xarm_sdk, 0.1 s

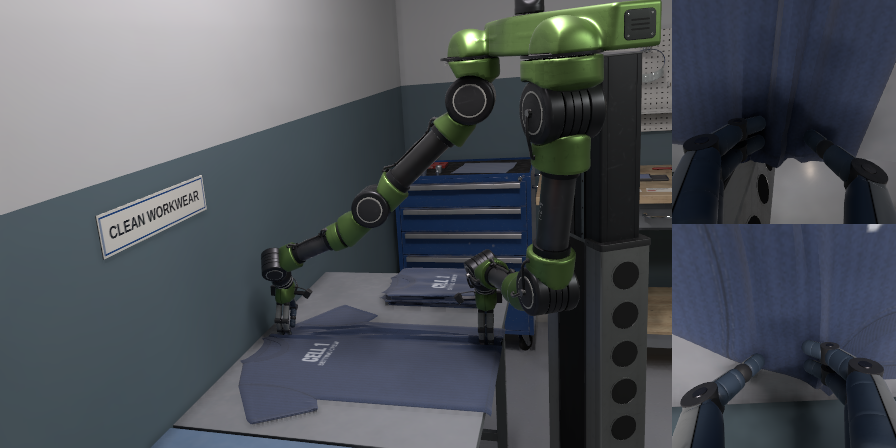R 571 -533 18, 2 -1 -100, 45 89 0, 41, tips 0 -30 145, 12 28 146, -12 29 147. L 52 -247 18, 0 0 -100, -45 -89 0, 41, tips 0 30 145, 12 -28 146, -12 -28 146. Base. Camera 706 1365 805, -16 -96 -25, -98 18 -9
right.set_servo_cartesian([570.8, -533.0, 18.1, 180.0, 1.4, 153.1])
right.set_gripper_position(276)
right.move_thumb(0.0, -29.9, 145.3)
right.move_index(11.5, 27.5, 146.4)
right.move_middle(-11.5, 28.8, 146.6)
left.set_servo_cartesian([51.7, -247.1, 17.8, -179.9, 0.0, -27.1])
left.set_gripper_position(278)
left.move_thumb(0.0, 30.2, 145.2)
left.move_index(11.5, -28.1, 146.2)
left.move_middle(-11.5, -28.2, 146.1)
base.move(0.0, 0.0, 0.0)

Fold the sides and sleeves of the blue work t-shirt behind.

right.set_servo_cartesian([570.2, -532.6, 16.1, 180.0, 1.3, 153.0])
right.set_gripper_position(227)
right.move_thumb(0.0, -21.7, 143.9)
right.move_index(11.5, 22.5, 145.4)
right.move_middle(-11.5, 23.3, 145.6)
left.set_servo_cartesian([52.2, -246.4, 14.9, -179.8, 0.1, -27.1])
left.set_gripper_position(235)
left.move_thumb(0.0, 22.1, 143.2)
left.move_index(11.5, -22.0, 145.2)
left.move_middle(-11.5, -22.2, 145.1)
base.move(-0.1, 0.0, 0.0)
